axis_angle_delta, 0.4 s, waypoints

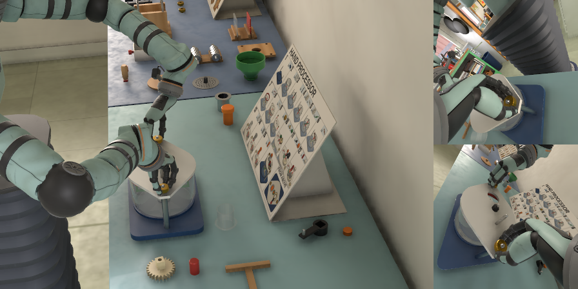R 414 -104 137, -2 -1 -100, 63 77 -2, 20, tips 11 23 104, 20 56 105, 6 55 104. L 414 107 136, -1 -1 -100, 64 76 -1, 20, tips 13 -23 105, 20 -55 106, 5 -56 105. Base. Camera 401 -1394 1082, 9 83 -55, 99 -13 -4

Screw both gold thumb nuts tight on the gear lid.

right position: 0.0 0.0 0.0; rotation: 0.00 -0.01 -1.00 51.5; gripper: 0.5; thumb: 0.4 1.4 -0.3; index: -0.1 -1.0 -0.2; middle: 0.0 -0.6 -0.2
left position: -0.2 0.0 0.0; rotation: 0.01 0.00 -1.00 50.6; gripper: 0.5; thumb: 0.3 -1.3 -0.3; index: -0.1 0.7 -0.2; middle: 0.0 0.6 -0.2
base: 0.0 0.0 0.0
